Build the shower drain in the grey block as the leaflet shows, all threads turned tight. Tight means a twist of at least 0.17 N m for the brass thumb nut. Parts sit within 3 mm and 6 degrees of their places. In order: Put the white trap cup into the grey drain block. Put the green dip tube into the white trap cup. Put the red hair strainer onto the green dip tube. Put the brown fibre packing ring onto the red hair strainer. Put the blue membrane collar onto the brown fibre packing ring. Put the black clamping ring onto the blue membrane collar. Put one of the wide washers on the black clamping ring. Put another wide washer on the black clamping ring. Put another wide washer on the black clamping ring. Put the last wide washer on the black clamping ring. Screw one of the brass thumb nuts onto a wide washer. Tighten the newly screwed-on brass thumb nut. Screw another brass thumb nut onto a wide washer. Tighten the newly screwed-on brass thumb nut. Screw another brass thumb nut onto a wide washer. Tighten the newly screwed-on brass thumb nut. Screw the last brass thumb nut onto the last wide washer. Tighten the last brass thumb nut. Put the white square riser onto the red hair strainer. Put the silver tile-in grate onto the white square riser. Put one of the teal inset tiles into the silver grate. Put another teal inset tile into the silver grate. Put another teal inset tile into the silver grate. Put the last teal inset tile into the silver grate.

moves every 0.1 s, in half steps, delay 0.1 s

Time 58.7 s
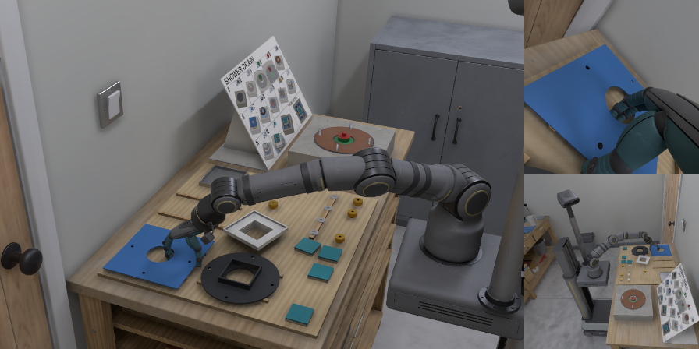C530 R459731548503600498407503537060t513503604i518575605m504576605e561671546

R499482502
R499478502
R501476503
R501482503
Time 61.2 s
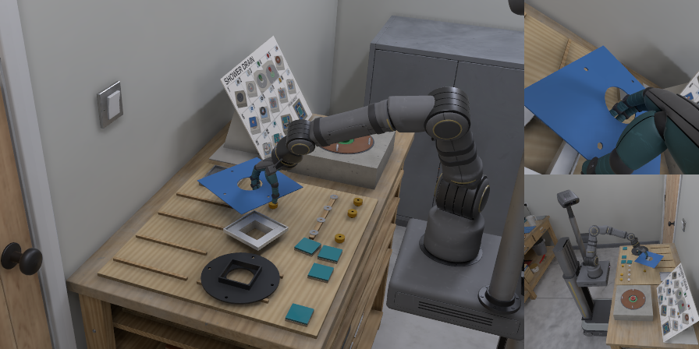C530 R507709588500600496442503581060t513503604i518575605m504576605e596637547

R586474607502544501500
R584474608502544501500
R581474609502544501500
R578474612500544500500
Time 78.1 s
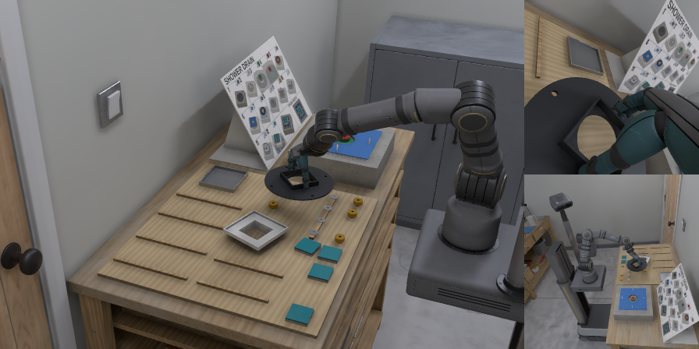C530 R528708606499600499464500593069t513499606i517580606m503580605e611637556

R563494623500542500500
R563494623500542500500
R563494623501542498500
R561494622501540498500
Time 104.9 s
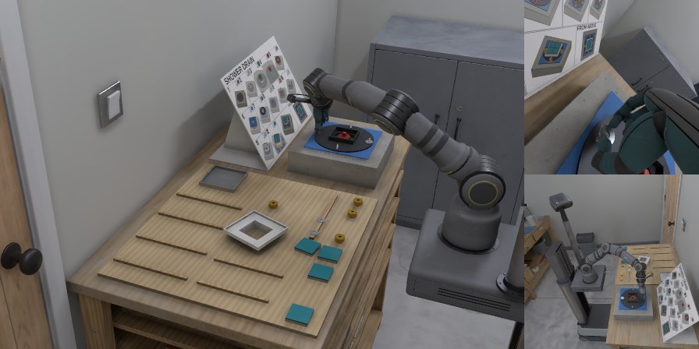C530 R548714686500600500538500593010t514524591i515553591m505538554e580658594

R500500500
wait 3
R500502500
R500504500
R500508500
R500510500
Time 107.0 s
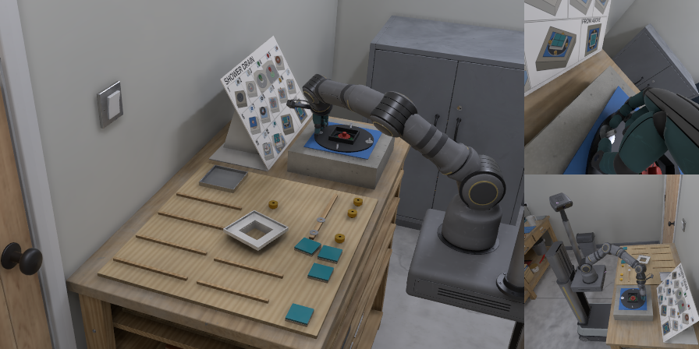C530 R548718686500600500538500593010t514524591i515553591m505538554e579659594

Rt500498500i500502500
Rt500497500i500503500
Rt500497500i500503500
Rt500497500i500503500
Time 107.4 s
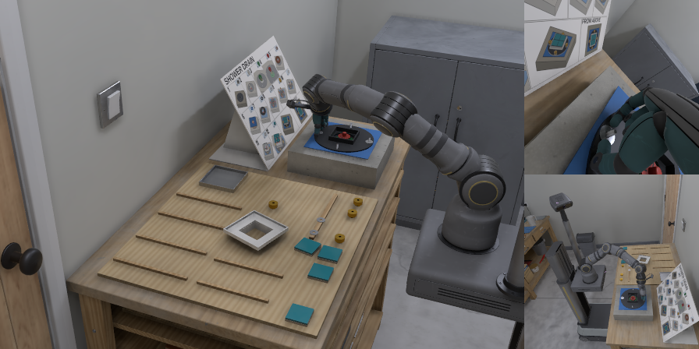C530 R548718686500600500538500593013t514521591i515555591m505538554e579659594

Ri500503500
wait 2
Rt500501500
hold
Ri499501500
hold
R500498500
R500492500
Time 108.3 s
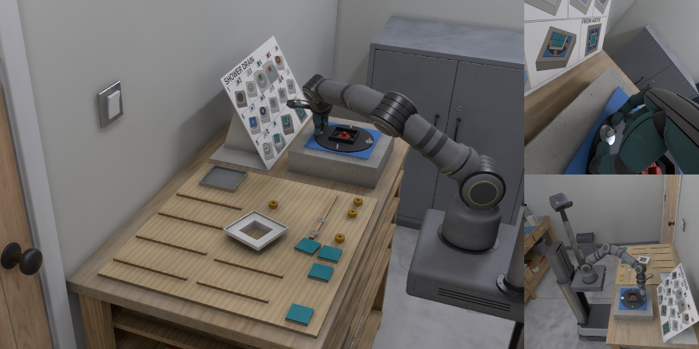C530 R548718686500600500538500593016t514520591i514559591m505538554e579659594

R500482500
R500472500m500499504
R501466498m500500505
R501464492m500500505
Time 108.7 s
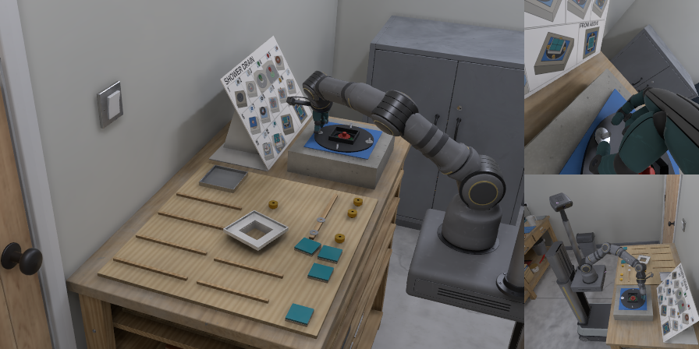C530 R548715686500600500538500593016t514520591i514559591m505537556e580658593

R499468478m500500504
R497480446m500499503
R493494414
R492508388500498500500
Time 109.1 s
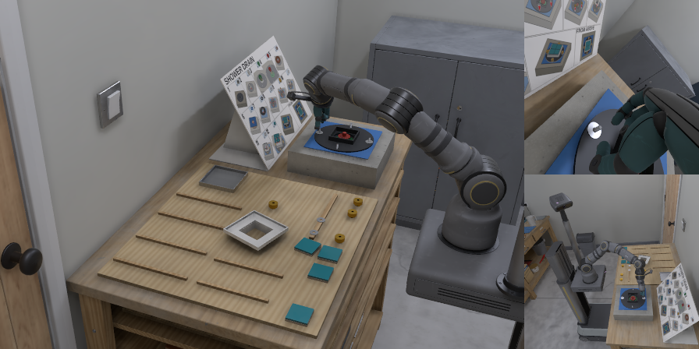C530 R547711680500600501538500593016t514520591i514559591m505537561e581655590

R492518372m500500501e517474399
R492524366e522480398
R491526363501500498500e527484403
R490526365e531486411
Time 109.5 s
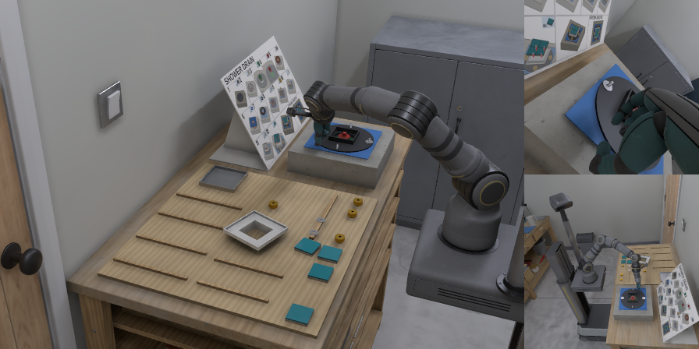C530 R546714658499600501537499593016t514520591i514559591m505537562e585650574

R490526365
R490526365
R490524365
R490524365499498497500
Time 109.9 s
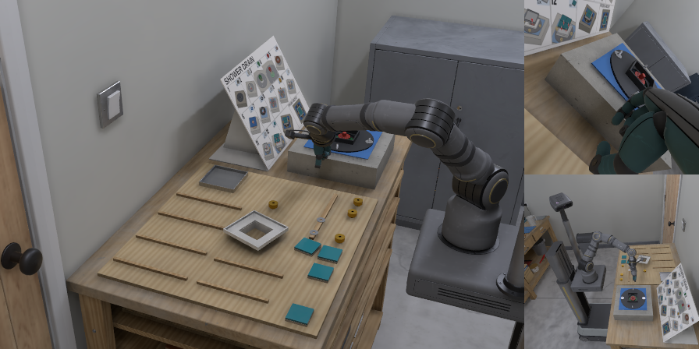C530 R544718635500600502537498593016t514520591i514559591m505537562e591648558

R490524365
R490526365
R489528367500500500500
R490528376
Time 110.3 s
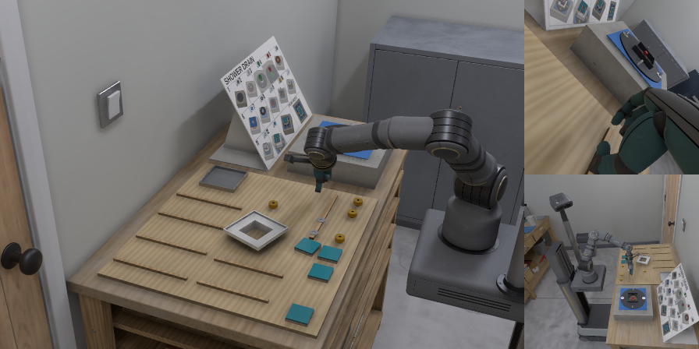C530 R543723611500600502536498593016t514520591i514559591m505537562e598649547

R491530389
R495530420
R497530451
R498520480
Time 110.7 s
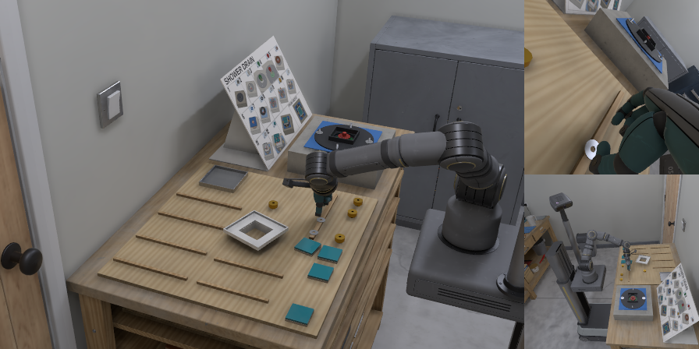C530 R542728593500600503536498593016t514520591i514559591m505537562e602651539

R499510493
hold
R499500502
hold
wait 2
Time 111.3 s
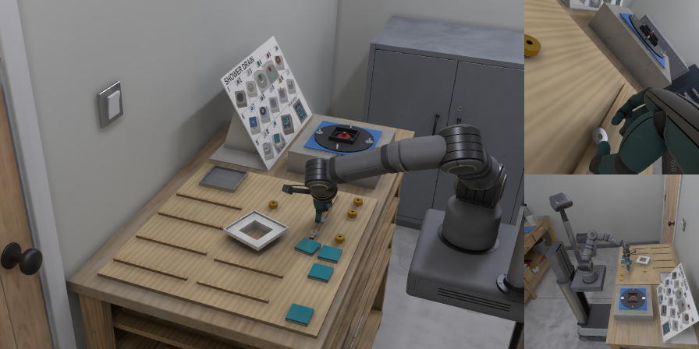C530 R542730591500600502536498593016t514520591i514559591m505537562e602653538

hold
R500500504
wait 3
R499506502
R500514500
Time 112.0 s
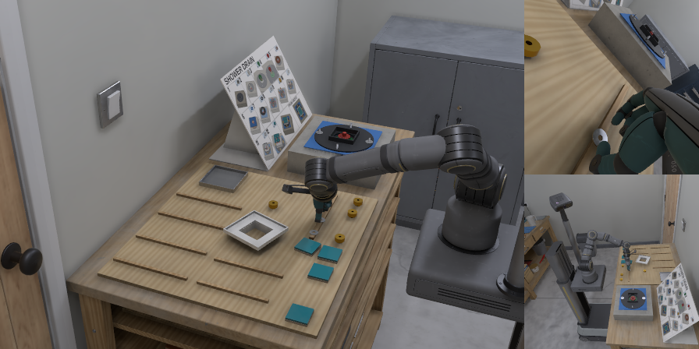C530 R542730591500600502536498593016t514520591i514559591m505537562e602653538

R500518500
R500520500
hold
hold
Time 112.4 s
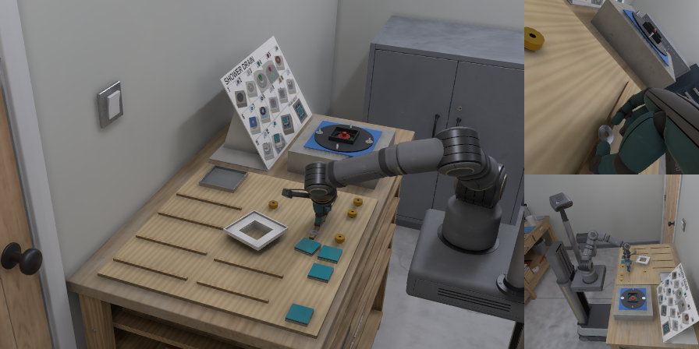C530 R542733591500600502536498593016t514520591i514559591m505537562e601654538

hold
hold
Rt500505500i500495501
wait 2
Ri501494500
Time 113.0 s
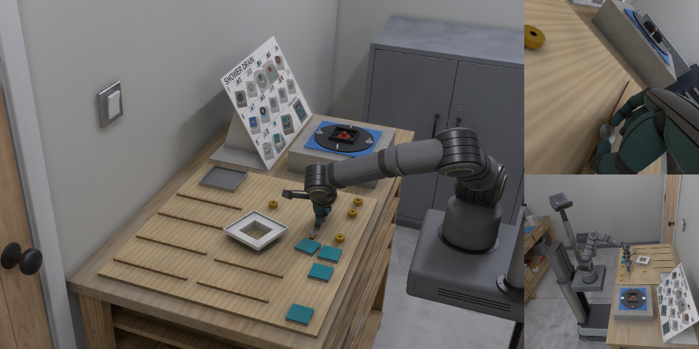C530 R542733591500600502536498593011t514523591i514556592m505537562e600654538

Ri501494500
R499502502t500498499i500499499
R499502502t500501498i500498498m500500499
Rt500503498i500497498m500500497
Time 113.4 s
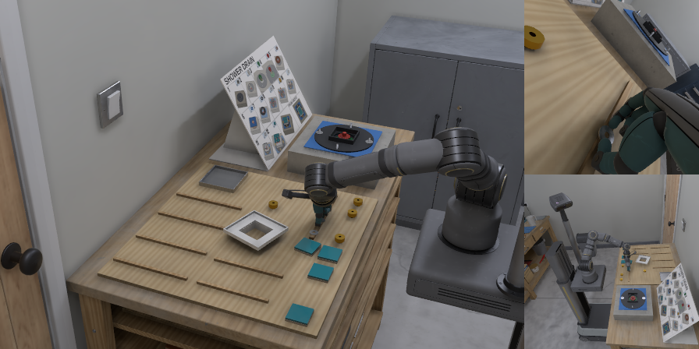C530 R542733591500600502536498593009t514523591i515553592m505537562e600654538

hold
Rt501503499i501496499m500500497
Rm500500497
hold
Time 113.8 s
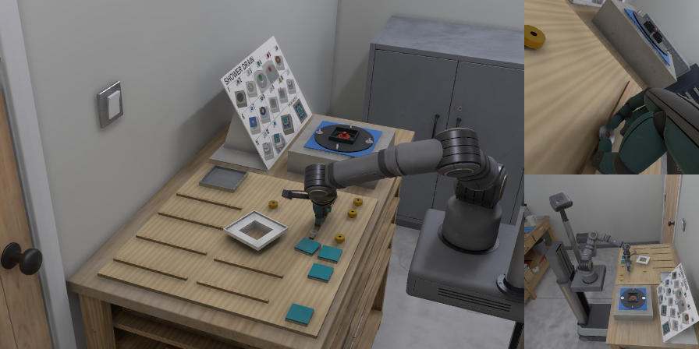C530 R542733591500600502536498593009t514524590i515553592m505537559e600654538

Rm500500497
hold
R499498502
R499496502m500501498
R499490502
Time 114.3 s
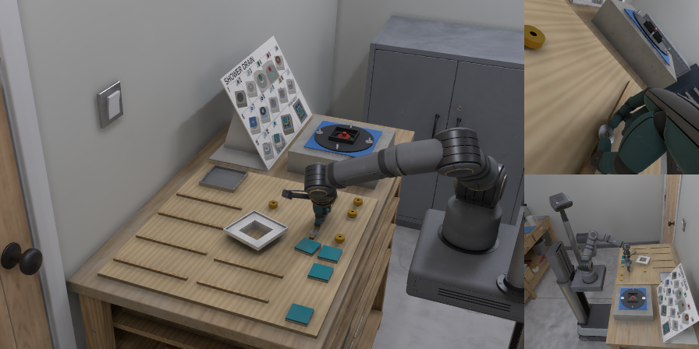C530 R542733591500600502536498593009t515524590i515553592m505537556e600654538

R501486503
R501478507
R503470514500502500500
R507464534500508500500
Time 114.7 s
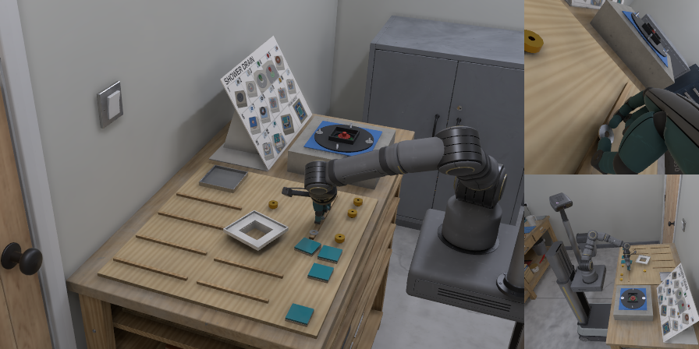C530 R542731591500600502536498593009t515524590i515553592m505538554e601653538

R514460563500516500500
R522462590500526500500
R527466610498534499500
R528470617498540499500
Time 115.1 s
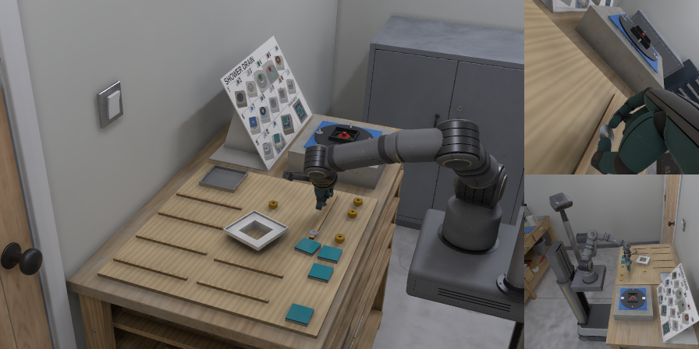C530 R544725600500600502544498590009t515524590i515553592m505538554e600651542

R530472617500542500500
R529474615500542500500
R531474611500542500500
R528474612499542502500
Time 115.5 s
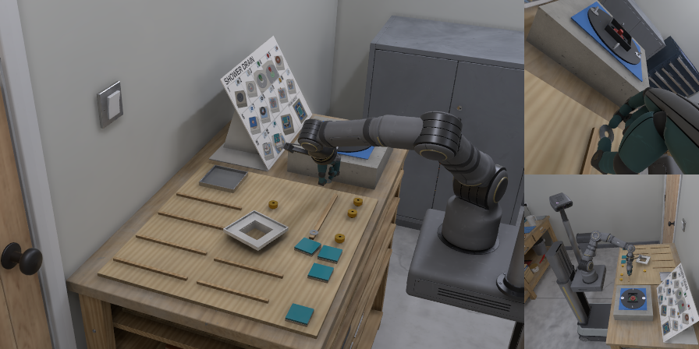C530 R548720620501600501564499577009t515524590i515553592m505538554e592651551

R528474612499542502500
R528474617500542500500
R531474620500542500500
R529478615500536500500
